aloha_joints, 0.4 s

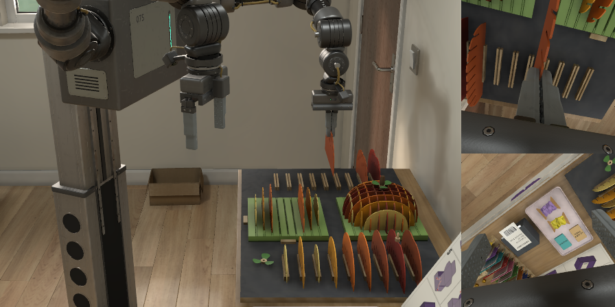R joints 139 45 -131 117 -73 27 154, 454 -355 448, 0 0 -100, 0 100 0, 110. L joints 98 38 -117 101 -68 2 85, 519 298 228, 0 1 -100, -92 -40 0, 1. Torso joints 888. Base. Camera 984 -1385 888, -39 84 -39, 91 42 -2
[1.704, 0.656, -2.036, 1.757, -1.181, 0.031, 1.490, 0.01, 2.422, 0.791, -2.283, 2.045, -1.270, 0.477, 2.688, 1.00, 0.888, 0.000, 0.000, 0.000]

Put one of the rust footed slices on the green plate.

[1.678, 0.462, -1.982, 1.854, -1.200, -0.004, 1.778, 0.00, 2.425, 0.791, -2.282, 2.045, -1.271, 0.479, 2.688, 1.00, 0.887, 0.000, 0.000, 0.000]
